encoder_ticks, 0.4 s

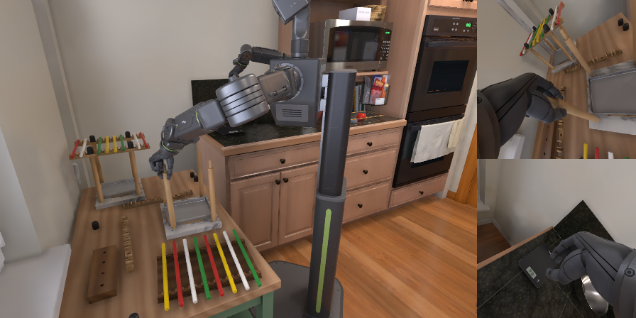R joints 137 79 -122 110 71 -80 57, 493 -429 472, 0 0 -100, 88 -48 0, 18, tips 13 24 104, 20 55 105, 5 55 105, -9 34 55, -18 33 50. L joints 78 93 -102 121 59 -34 28, 423 375 244, 2 1 -100, -97 24 -1, 13, tips 13 -26 105, 20 -53 105, 6 -50 106, -9 -36 47, -18 -35 43. Torso joints 839. Base. Camera -127 1069 614, 35 -87 -35, -93 -37 -2
3611,2952,655,3294,2862,1136,2698,18,13,24,104,20,55,105,5,55,105,-9,34,55,-18,33,50,2934,3108,885,3422,2718,1665,2365,13,13,-26,105,20,-53,105,6,-50,106,-9,-36,47,-18,-35,43,839,0,0,2048

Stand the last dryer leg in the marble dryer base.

3611,2952,655,3294,2861,1136,2698,18,13,24,104,19,55,106,5,55,105,-9,34,55,-18,33,50,2932,3107,883,3429,2683,1658,2387,0,13,-37,102,19,-47,103,5,-44,104,-9,-36,47,-18,-35,43,839,0,0,2048
